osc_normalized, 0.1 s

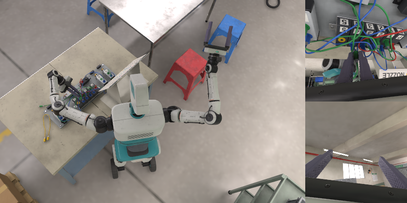R 382 -534 862, 74 -25 63, -13 -96 -23, 128. L 427 393 130, -34 -57 -75, 86 -50 0, 14. Base. Camera -562 187 1995, 41 -18 -90, -19 -98 10

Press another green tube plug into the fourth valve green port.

[0.000, 0.000, 0.000, 0.000, 0.000, 0.000, -1.00, 0.000, 0.000, 0.000, 0.000, 0.000, 0.000, 1.00, 0.000, 0.000, 0.000]
